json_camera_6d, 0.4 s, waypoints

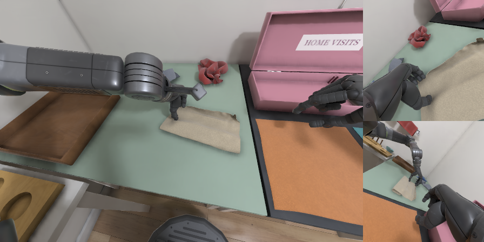R 304 -10 289, -38 38 84, -82 -57 -11, 25, tips 15 19 124, 15 75 125, 6 43 74, -10 40 66, -22 39 59. L -9 -36 437, 7 61 79, -32 76 -56, 49, tips 15 -16 123, 21 -80 125, 4 -80 125, -13 -75 122, -28 -79 109. Base. Head 12 32. Camera 1116, -7 -61 -79
{"right": {"position": [0.304, -0.010, 0.289], "rotation": [-0.434, 0.730, -0.529, -0.816, -0.567, -0.114], "gripper": 0.025, "thumb": [0.015, 0.019, 0.124], "index": [0.015, 0.075, 0.125], "middle": [0.006, 0.043, 0.074], "ring": [-0.010, 0.040, 0.066], "little": [-0.022, 0.039, 0.059]}, "left": {"position": [-0.009, -0.036, 0.437], "rotation": [0.945, 0.212, -0.250, -0.320, 0.765, -0.560], "gripper": 0.049, "thumb": [0.015, -0.016, 0.123], "index": [0.021, -0.080, 0.125], "middle": [0.004, -0.080, 0.125], "ring": [-0.013, -0.075, 0.122], "little": [-0.028, -0.079, 0.109]}, "base": [0.000, 0.000, 0.000], "head": [0.202, 0.550]}

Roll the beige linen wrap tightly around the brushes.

{"right": {"position": [0.303, -0.010, 0.289], "rotation": [-0.434, 0.730, -0.528, -0.815, -0.568, -0.114], "gripper": 0.025, "thumb": [0.015, 0.019, 0.124], "index": [0.015, 0.075, 0.125], "middle": [0.006, 0.043, 0.074], "ring": [-0.010, 0.040, 0.066], "little": [-0.021, 0.039, 0.059]}, "left": {"position": [-0.007, -0.043, 0.443], "rotation": [0.945, 0.211, -0.250, -0.319, 0.763, -0.562], "gripper": 0.045, "thumb": [0.016, -0.031, 0.122], "index": [0.021, -0.073, 0.125], "middle": [0.004, -0.081, 0.125], "ring": [-0.012, -0.081, 0.122], "little": [-0.027, -0.082, 0.109]}, "base": [0.000, 0.000, 0.000], "head": [0.202, 0.550]}
